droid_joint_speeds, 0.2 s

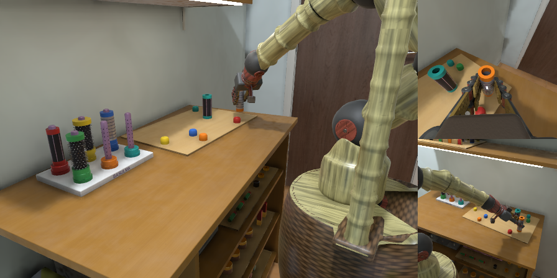R joints 19 -42 79 89 -78 21 93, 546 -280 97, 56 -56 -60, -70 -71 1, 30. Torso joints 19. Camera -101 790 390, 57 -74 -36, -80 -60 -1

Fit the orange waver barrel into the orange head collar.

[-0.12, -0.06, -0.36, 0.27, 0.24, 0.06, -0.25, 0.85, 0.000]
